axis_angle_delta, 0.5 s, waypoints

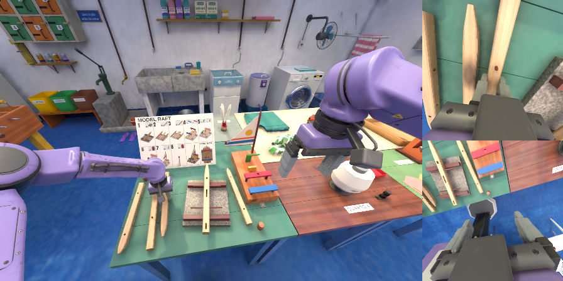R 349 -242 378, 0 0 -100, 0 -100 0, 94. L 491 200 20, 0 0 -100, 15 -99 0, 25. Base. Head -2 39. Camera 135 -3 654, 77 -3 -63, -4 -100 0

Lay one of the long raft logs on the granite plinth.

right position: 0.0 0.0 0.0
left position: 0.0 -0.1 4.2; rotation: 0.00 -0.03 -1.00 7.0; gripper: 0.1
base: 0.0 0.0 0.0
